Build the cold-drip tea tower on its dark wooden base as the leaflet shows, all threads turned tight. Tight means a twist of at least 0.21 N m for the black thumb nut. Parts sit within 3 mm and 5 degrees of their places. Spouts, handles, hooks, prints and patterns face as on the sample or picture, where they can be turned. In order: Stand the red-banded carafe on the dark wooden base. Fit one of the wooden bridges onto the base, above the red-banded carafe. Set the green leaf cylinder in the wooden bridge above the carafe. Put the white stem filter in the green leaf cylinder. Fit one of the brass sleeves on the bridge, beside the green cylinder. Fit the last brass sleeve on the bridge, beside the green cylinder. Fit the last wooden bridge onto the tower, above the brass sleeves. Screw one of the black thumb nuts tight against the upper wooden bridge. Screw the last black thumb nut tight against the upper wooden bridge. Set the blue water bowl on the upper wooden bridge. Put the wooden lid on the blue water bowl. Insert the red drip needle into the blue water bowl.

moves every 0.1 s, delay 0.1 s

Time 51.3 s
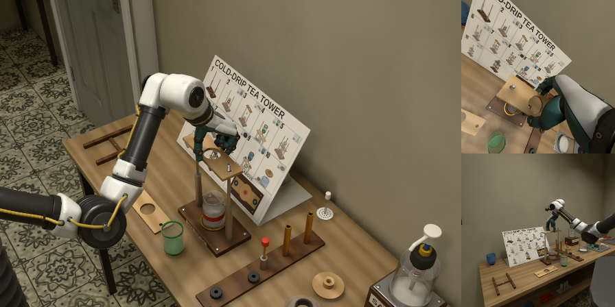C542 R492720495488599491580515558055t515513625i521583625m504583626r490543557l478542552e435716438

Ri499497500m500497500
Ri500496500m500497500
R499498500501500499500m500497500
R499498500502500497500t501509499m500497500
R498498499502500496500
R498498499502500497500i500498500
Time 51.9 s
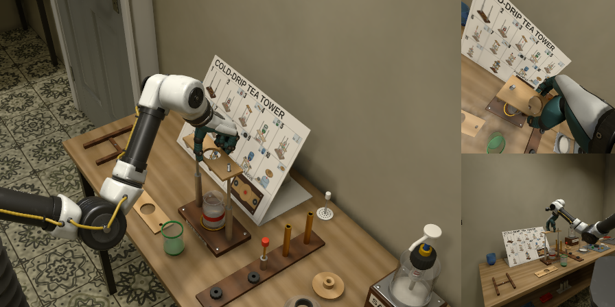C542 R492720495491599492580512558055t515512625i521582625m504582626r490543557l478542552e435717436

R498498499
R498497500501500499500
hold
R499498500
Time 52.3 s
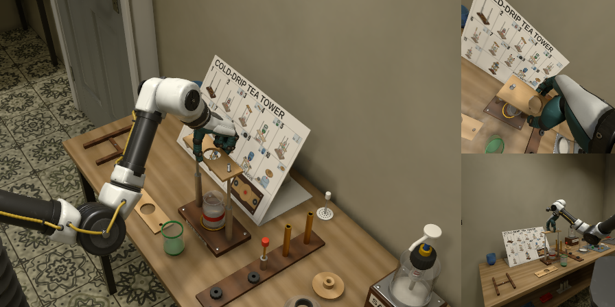C542 R492720495493600494581509559055t515513624i522583625m504582626r490543557l478542552e435717434

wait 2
R498498499
R498499499
R498501499
R498504499
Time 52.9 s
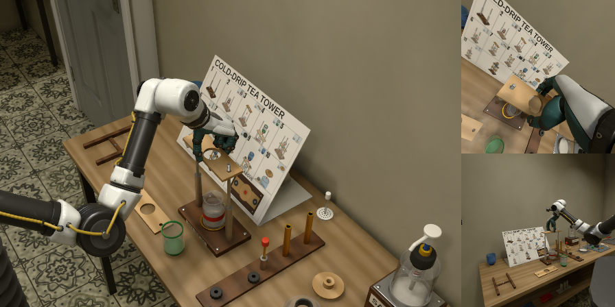C542 R492720495493600494581509558055t515513624i522583625m504583626r490543557l478542552e435717433

R498507499
R499509499
R499509500
R498509500
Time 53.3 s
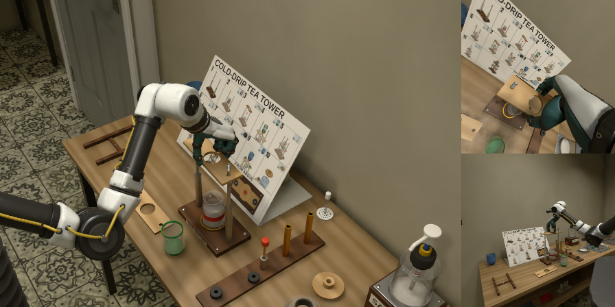C542 R492724494493600494581509558055t515513624i522583625m504583626r490543557l478542552e434719432

R498505500
hold
hold
hold
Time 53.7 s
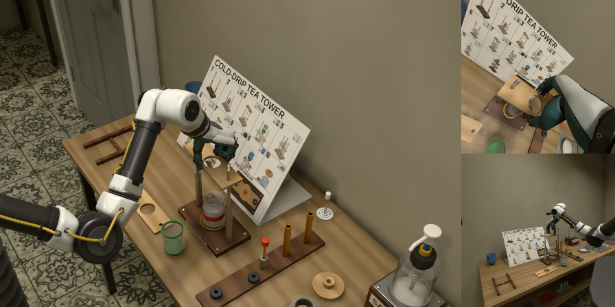C542 R492727495493600494581509558055t515513624i522583626m504583626r490543557l478542552e433720431

R498499500498500498500
R498501500497499496500
R498504500
R498506500
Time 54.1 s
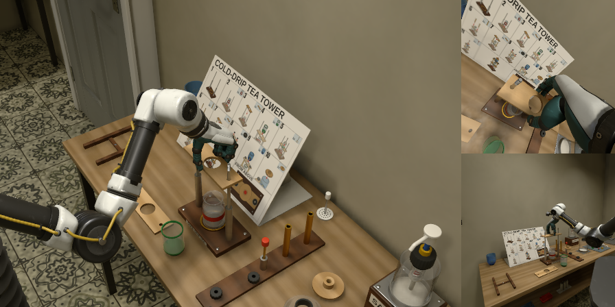C542 R492728495496600491580508559055t515513624i522583626m504583626r490543557l478542552e432721432

R498510499
R498514499
R499516500
R499517500
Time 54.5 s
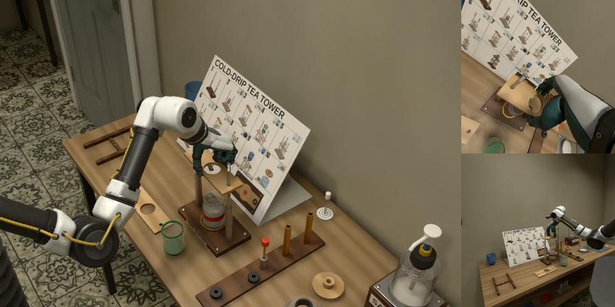C542 R492734494496600491580508559055t515513624i522583626m504583626r490543557l478542552e430723430

R499514500
R498511499
R498505500
hold
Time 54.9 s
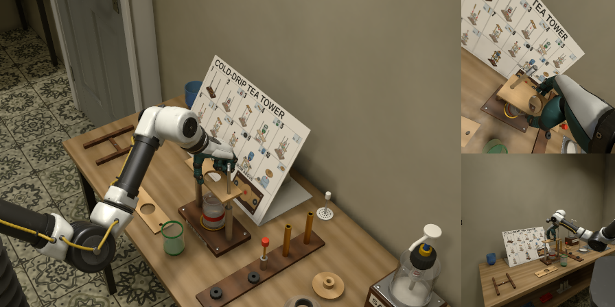C542 R492739494496600491580508559055t515513624i522583626m504583626r490543557l478542552e429725429

hold
hold
R499502500
R499506500
R498511499
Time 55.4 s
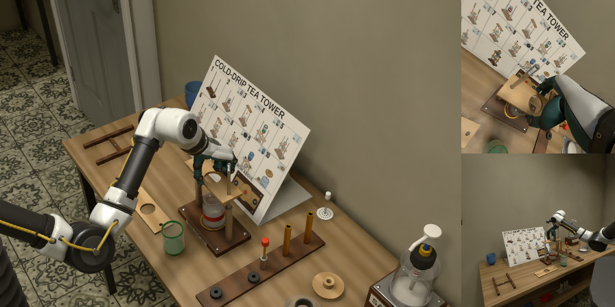C542 R492741495496600491580508559055t515513624i522583626m504583626r490543557l478542552e428726429

R498513499
R498514499
R499512500
R499509500
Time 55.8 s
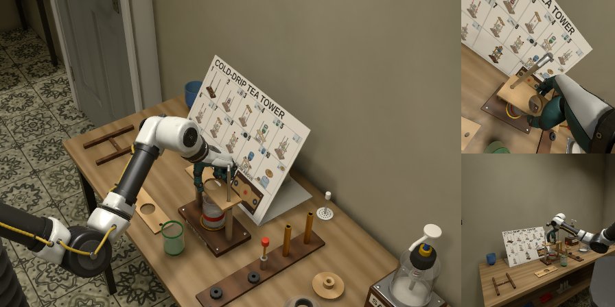C542 R492747494496600491580508559055t515513624i522583626m504583626r490543557l478542552e426728428

R499506500
R498503500
R498502500
hold
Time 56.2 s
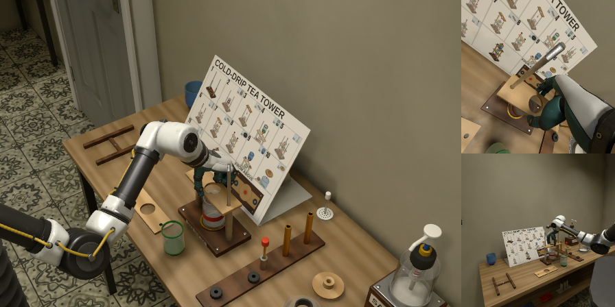C542 R492749495496600491580508559055t515513624i522583625m504583626r490543557l478542552e425729428

hold
Rt500506500i500498500m500498500
Rt500502500i500499500m500499500
R499498499t500499500i500501500m500501500
Rt500497500i500503500m500503500
Rt500495500i500505500m500505500
Rt500488500i501510500m501509499r500500503l500499502
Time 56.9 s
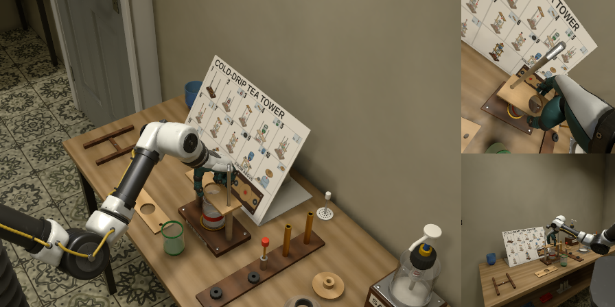C542 R492749494496600491580508559059t515511624i522585626m504585626r490543557l478542552e425729427

Rt500490500i501506500m502507499r500500504l501497503
Rt500494500i502503500r500499503l500499503
Rr501497504
R499497500r500498504l500500502
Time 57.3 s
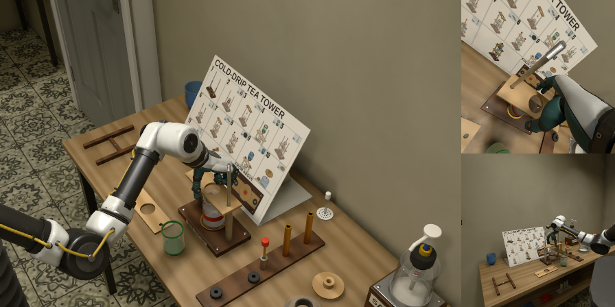C542 R492749494496600491580508559076t515501624i523592626m506592625r490542561l478540555e425729427

R499496500r500499505
R499494500r500500502l500500502
R498491500r500500502l500500502
R498487500
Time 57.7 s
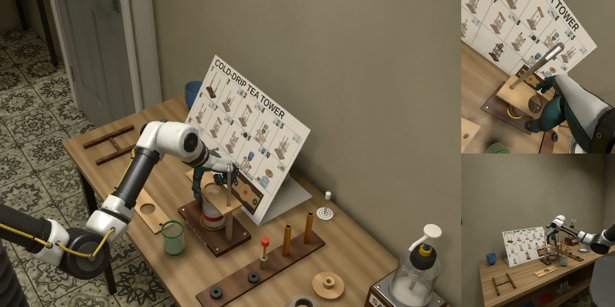C542 R492748494496600491580508559076t515501624i524592626m506593625r490540565l478540557e426728428

R499484500
R499488500l501500501
R498494499
R498498499
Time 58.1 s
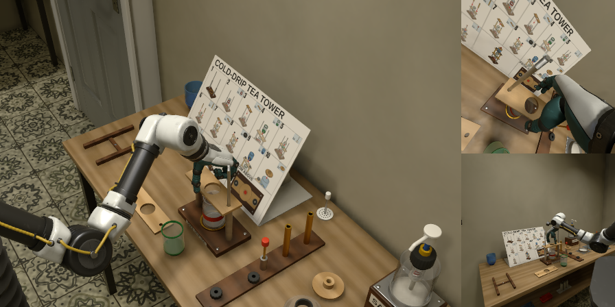C542 R492744495496600491580508559076t515501624i524592626m506593625r490540566l478540559e427727428

Rl500499501
R498497500500501500500t500499500i500501500m501501500
R490493499500504499500
R481488497500507499500
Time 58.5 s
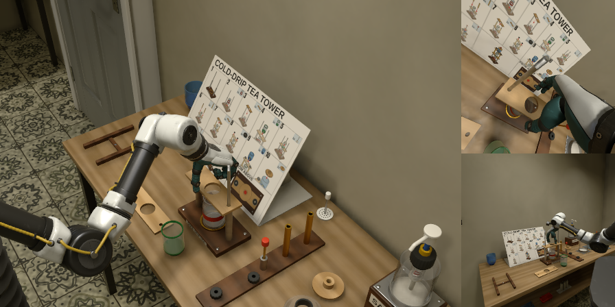C542 R491743494496600492582508557077t515501624i524593626m506593625r490540566l478539560e427727428

R472486492499511500500
R469487487498515500500
R469490481498518500500
R472494477499518500500
